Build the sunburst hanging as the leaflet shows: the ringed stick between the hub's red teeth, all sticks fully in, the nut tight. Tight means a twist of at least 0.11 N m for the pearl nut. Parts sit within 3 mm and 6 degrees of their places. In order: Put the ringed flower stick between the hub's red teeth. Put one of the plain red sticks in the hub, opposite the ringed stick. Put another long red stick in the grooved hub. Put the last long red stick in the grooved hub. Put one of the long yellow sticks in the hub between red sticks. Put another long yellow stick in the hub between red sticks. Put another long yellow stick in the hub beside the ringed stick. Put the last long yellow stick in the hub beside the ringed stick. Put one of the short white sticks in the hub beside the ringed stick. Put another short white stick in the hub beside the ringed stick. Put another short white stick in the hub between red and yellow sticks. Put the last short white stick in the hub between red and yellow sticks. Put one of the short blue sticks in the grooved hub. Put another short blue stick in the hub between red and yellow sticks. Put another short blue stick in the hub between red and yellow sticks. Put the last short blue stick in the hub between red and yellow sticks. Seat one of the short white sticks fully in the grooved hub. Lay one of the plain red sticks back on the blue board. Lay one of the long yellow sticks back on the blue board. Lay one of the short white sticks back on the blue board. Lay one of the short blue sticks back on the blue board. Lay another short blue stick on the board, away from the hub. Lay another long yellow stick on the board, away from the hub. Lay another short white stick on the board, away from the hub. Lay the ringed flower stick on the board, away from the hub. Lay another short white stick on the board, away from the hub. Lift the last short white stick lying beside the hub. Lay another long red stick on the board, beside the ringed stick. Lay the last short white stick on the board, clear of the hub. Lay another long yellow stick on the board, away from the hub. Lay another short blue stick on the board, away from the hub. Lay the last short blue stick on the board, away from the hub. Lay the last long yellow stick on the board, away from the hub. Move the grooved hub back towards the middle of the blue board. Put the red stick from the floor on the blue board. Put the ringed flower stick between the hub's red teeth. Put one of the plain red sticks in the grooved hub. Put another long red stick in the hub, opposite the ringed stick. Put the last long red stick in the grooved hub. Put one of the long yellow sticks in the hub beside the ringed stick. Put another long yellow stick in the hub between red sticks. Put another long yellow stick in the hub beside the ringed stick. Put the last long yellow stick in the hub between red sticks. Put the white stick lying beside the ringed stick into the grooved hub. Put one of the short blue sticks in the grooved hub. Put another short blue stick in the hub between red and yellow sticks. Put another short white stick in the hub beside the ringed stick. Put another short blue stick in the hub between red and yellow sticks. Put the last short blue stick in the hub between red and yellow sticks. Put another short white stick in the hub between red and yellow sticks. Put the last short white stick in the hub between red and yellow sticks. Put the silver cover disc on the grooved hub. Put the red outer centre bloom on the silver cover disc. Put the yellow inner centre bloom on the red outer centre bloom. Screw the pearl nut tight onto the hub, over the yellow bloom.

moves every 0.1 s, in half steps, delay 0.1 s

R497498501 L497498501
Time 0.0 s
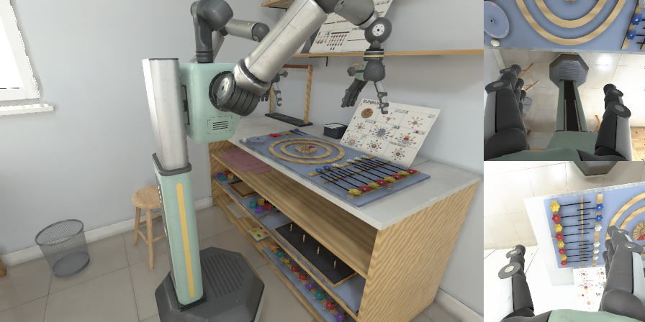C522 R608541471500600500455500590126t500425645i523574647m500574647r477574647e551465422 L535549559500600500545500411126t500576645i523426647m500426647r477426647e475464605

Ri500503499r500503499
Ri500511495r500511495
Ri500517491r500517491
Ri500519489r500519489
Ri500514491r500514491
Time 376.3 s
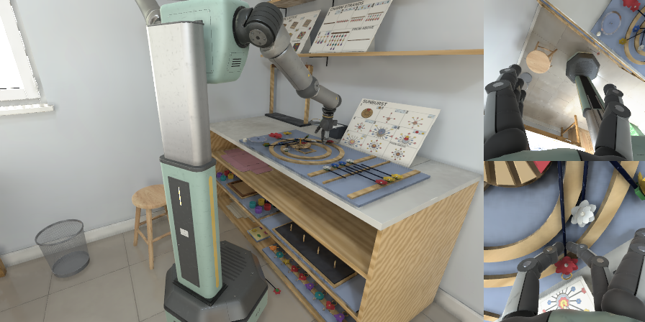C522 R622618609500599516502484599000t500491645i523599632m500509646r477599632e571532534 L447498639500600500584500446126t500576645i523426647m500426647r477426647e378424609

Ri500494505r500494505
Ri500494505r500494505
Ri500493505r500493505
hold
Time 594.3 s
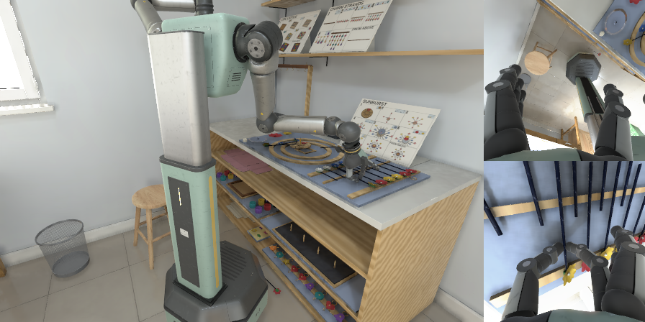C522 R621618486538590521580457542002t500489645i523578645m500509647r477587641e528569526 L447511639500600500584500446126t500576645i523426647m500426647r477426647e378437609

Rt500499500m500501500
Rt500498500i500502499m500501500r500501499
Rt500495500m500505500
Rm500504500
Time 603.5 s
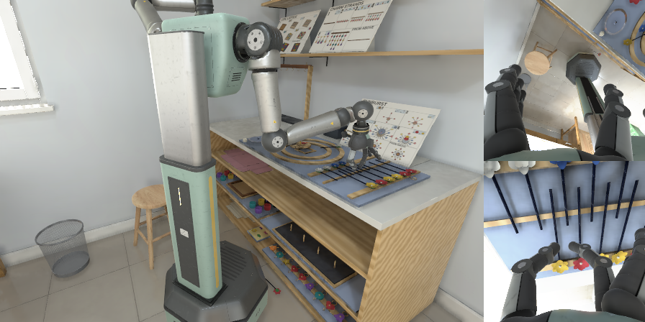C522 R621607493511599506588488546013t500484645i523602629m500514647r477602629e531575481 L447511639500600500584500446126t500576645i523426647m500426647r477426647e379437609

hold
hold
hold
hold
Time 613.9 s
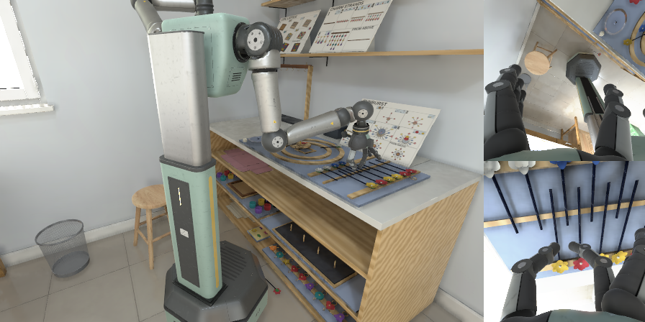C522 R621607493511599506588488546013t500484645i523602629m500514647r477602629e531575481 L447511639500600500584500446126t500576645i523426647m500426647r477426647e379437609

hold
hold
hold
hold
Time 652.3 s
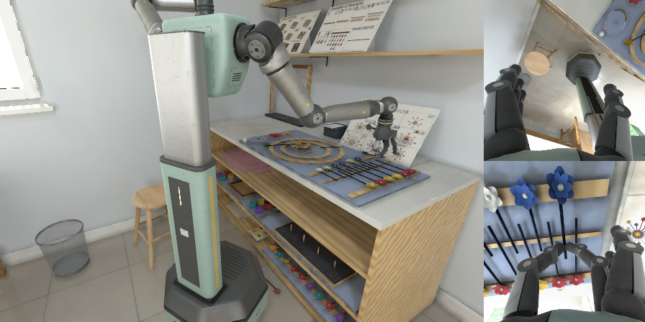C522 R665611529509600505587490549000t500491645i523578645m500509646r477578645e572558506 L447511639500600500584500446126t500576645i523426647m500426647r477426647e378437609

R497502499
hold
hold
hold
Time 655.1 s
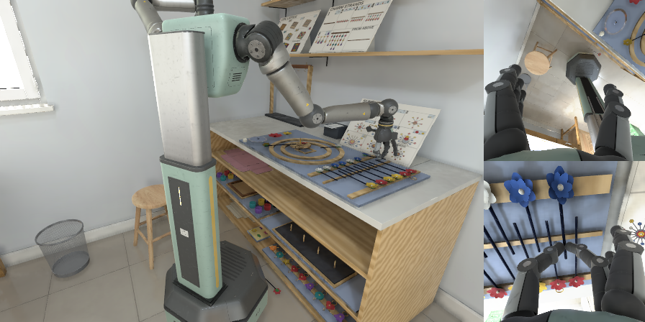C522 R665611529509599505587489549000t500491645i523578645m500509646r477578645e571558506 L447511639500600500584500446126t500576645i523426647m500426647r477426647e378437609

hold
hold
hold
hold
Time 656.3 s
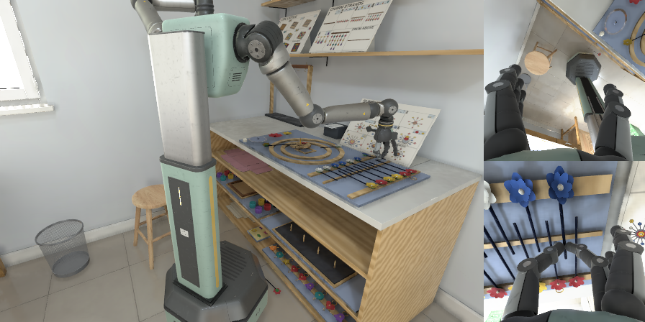C522 R665611529509599505587489549000t500491645i523578645m500509646r477578645e571558506 L447511639500600500584500446126t500576645i523426647m500426647r477426647e378437609

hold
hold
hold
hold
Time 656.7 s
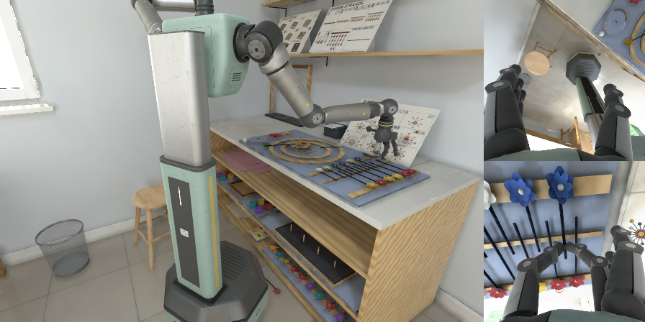C522 R665611529509599505587489549000t500491645i523578645m500509646r477578645e571558506 L447511639500600500584500446126t500576645i523426647m500426647r477426647e378437609

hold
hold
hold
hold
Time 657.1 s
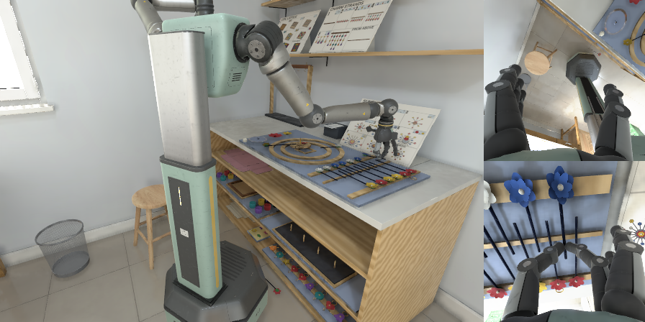C522 R665611529509599505587489549000t500491645i523578645m500509646r477578645e571558506 L447511639500600500584500446126t500576645i523426647m500426647r477426647e378437609

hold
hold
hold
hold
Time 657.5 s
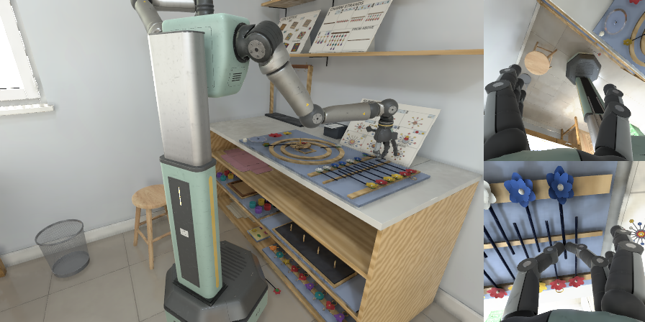C522 R665611529509599505587489549000t500491645i523578645m500509646r477578645e571558506 L447511639500600500584500446126t500576645i523426647m500426647r477426647e378437609

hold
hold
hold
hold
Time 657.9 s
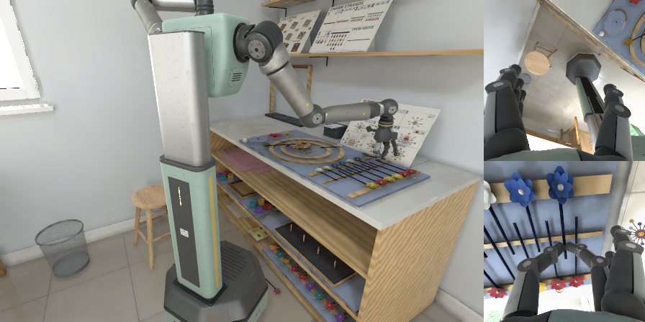C522 R665611529509599505587489549000t500491645i523578645m500509646r477578645e571558506 L447511639500600500584500446126t500576645i523426647m500426647r477426647e378437609

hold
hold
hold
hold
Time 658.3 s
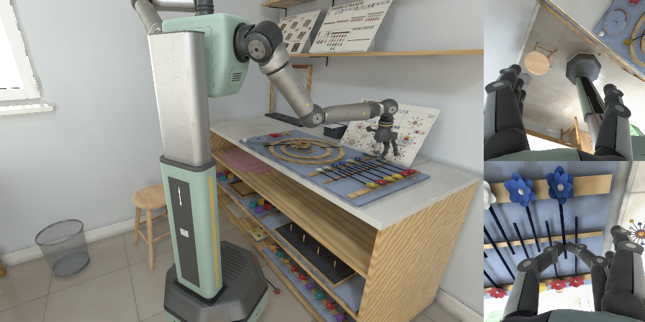C522 R665611529509599505587489549000t500491645i523578645m500509646r477578645e571558506 L447511639500600500584500446126t500576645i523426647m500426647r477426647e378437609

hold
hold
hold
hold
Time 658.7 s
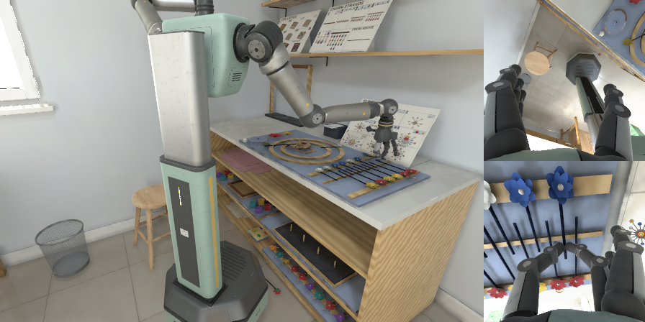C522 R665611529509599505587489549000t500491645i523578645m500509646r477578645e571558506 L447511639500600500584500446126t500576645i523426647m500426647r477426647e378437609

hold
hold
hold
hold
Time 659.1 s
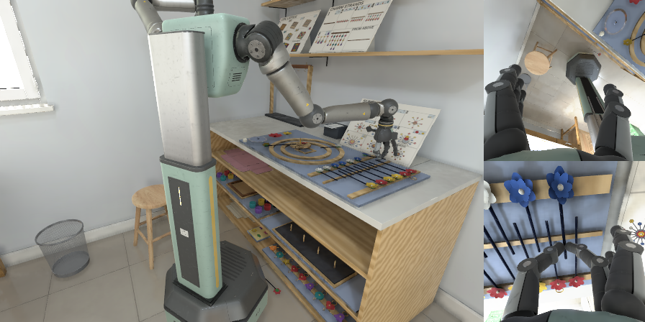C522 R665611529509599505587489549000t500491645i523578645m500509646r477578645e571558506 L447511639500600500584500446126t500576645i523426647m500426647r477426647e378437609

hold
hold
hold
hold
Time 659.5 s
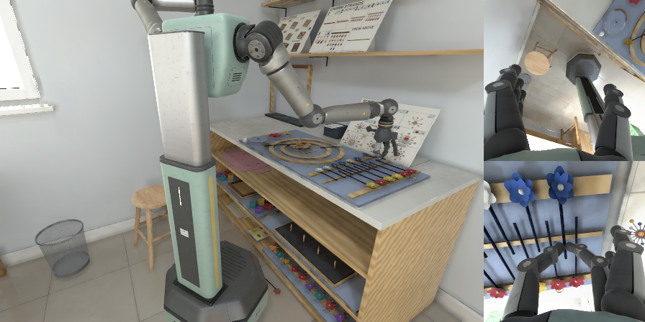C522 R665611529509599505587489549000t500491645i523578645m500509646r477578645e571558506 L447511639500600500584500446126t500576645i523426647m500426647r477426647e378437609

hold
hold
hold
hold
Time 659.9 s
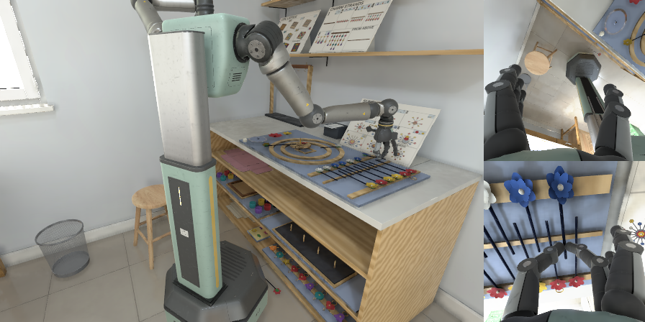C522 R665611529509599505587489549000t500491645i523578645m500509646r477578645e571558506 L447511639500600500584500446126t500576645i523426647m500426647r477426647e378437609

R499506498507498505500
R501514497514498509500
R501516497512500505500
R499514498505500502500
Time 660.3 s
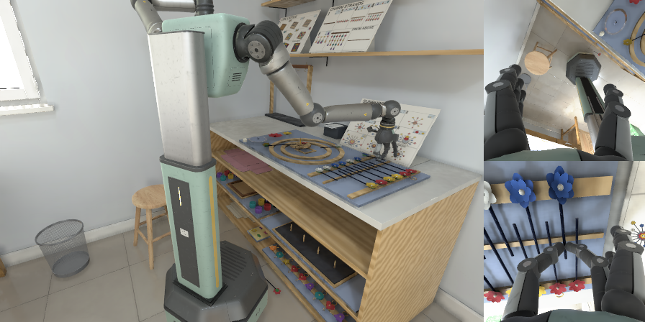C522 R665614529505599511587490549000t500491645i523578645m500509646r477578645e573556508 L447511639500600500584500446126t500576645i523426647m500426647r477426647e378437609

R497508499
R497504499
hold
hold
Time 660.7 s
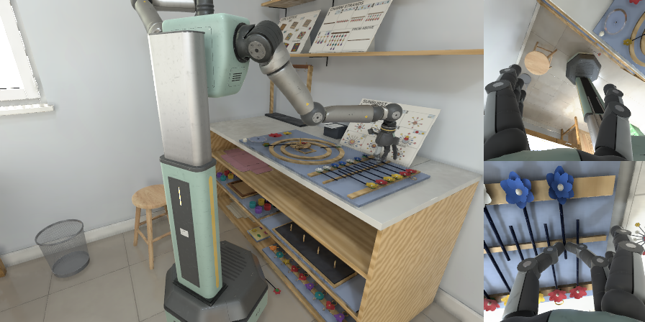C522 R665616529505599513587490549000t500491645i523578645m500509646r477578645e573556508 L447511639500600500584500446126t500576645i523426647m500426647r477426647e378437609

hold
hold
hold
hold
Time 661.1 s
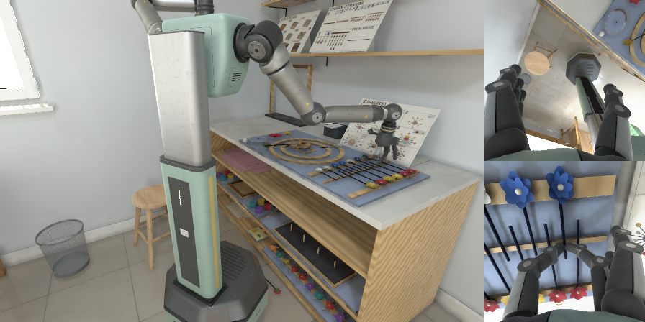C522 R665616529505599513587490549000t500491645i523578645m500509646r477578645e573556508 L447511639500600500584500446126t500576645i523426647m500426647r477426647e378437609

hold
hold
hold
hold
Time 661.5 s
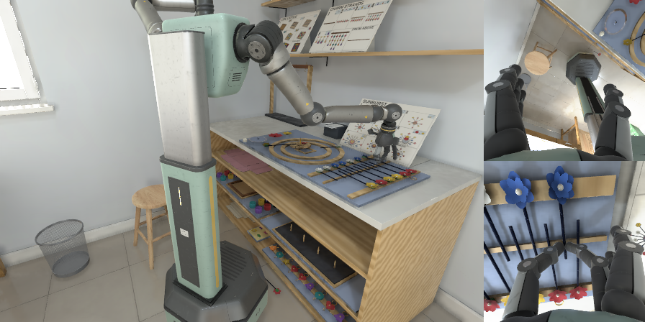C522 R665616529505599513587490549000t500491645i523578645m500509646r477578645e573556508 L447511639500600500584500446126t500576645i523426647m500426647r477426647e378437609

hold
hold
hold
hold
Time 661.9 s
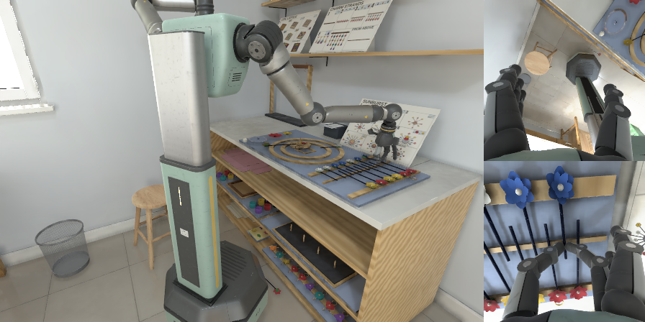C522 R665616529505599513587490549000t500491645i523578645m500509646r477578645e573556508 L447511639500600500584500446126t500576645i523426647m500426647r477426647e378437609

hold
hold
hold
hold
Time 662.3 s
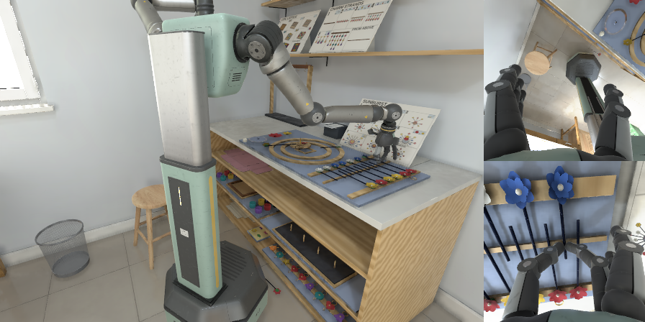C522 R665616529505599513587490549000t500491645i523578645m500509646r477578645e573556508 L447511639500600500584500446126t500576645i523426647m500426647r477426647e378437609

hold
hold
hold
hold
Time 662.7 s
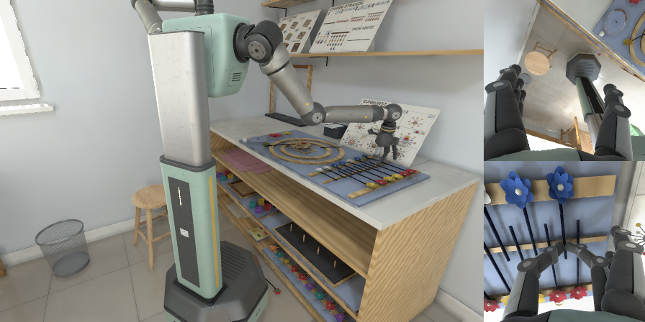C522 R665616529505599513587490549000t500491645i523578645m500509646r477578645e573556508 L447511639500600500584500446126t500576645i523426647m500426647r477426647e378437609

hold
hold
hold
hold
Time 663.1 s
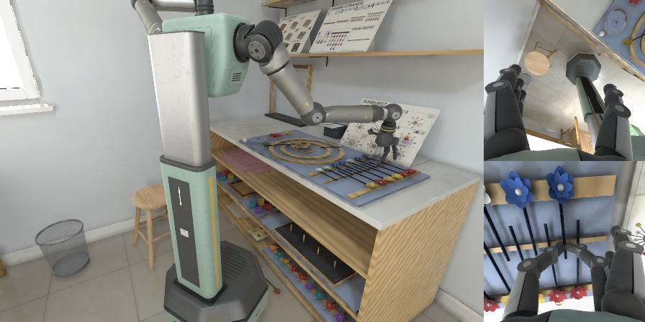C522 R665616529505599513587490549000t500491645i523578645m500509646r477578645e573556508 L447511639500600500584500446126t500576645i523426647m500426647r477426647e378437609

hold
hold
Rt500503499m500495498
Rt500499500m500499500
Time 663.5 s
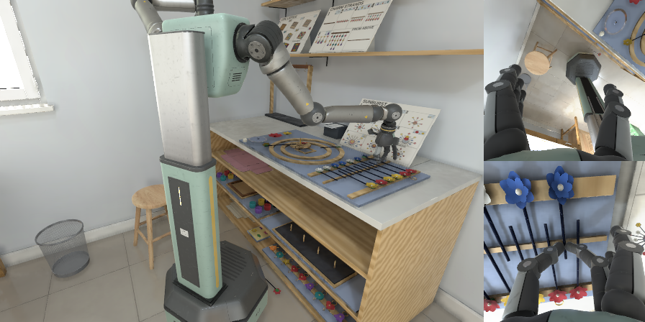C522 R665616529505599513587490549000t500491645i523578645m500509646r477578645e573556508 L447511639500600500584500446126t500576645i523426647m500426647r477426647e378437609

Rm500501500
hold
Rt500499500m500501500
Rm500501500
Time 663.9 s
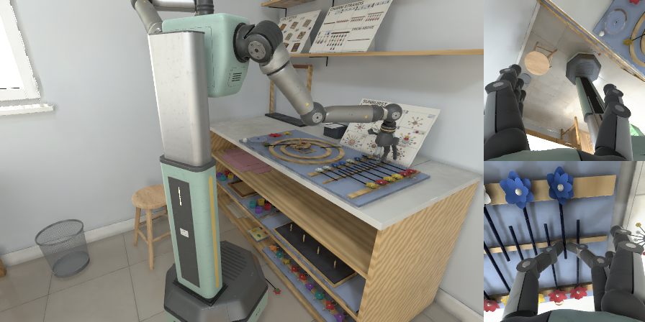C522 R665616529505599513587490549003t500490645i523578645m500510647r477578645e573556508 L447511639500600500584500446126t500576645i523426647m500426647r477426647e378437609

Rt500494500i500502499m500505500r500502499
Rt500494500i500513493m500506500r500513493
Ri500515491m500504500r500517491
Ri500515491r500516490
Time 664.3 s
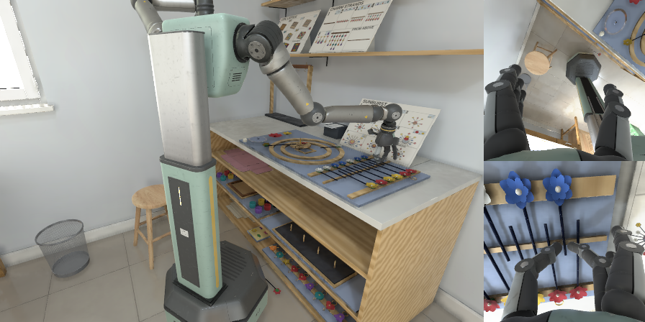C522 R665616529505599513587490549013t500485645i523587641m500515647r477588640e573556508 L447511639500600500584500446126t500576645i523426647m500426647r477426647e378437609

Rt500498500i500513491r500513491
Ri500510492r500505496
R497492499i500507494r500505496
R497482499r500504497
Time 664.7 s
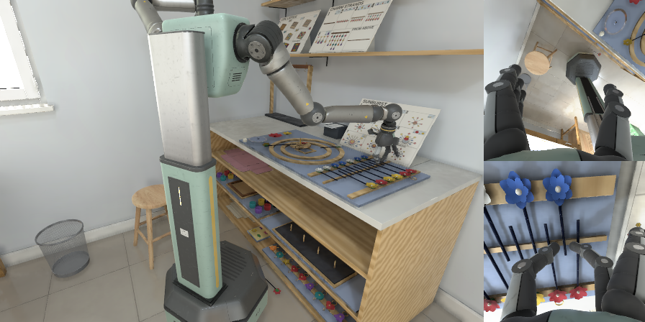C522 R665616529505599513587490549015t500483645i523599632m500515647r477598634e573556508 L447511639500600500584500446126t500576645i523426647m500426647r477426647e378437609

R497470499i500503498r500504496
R494462501500498500500i500504496
R486458507500496500500i500503498r500504496
R474462515500494500500r500502498
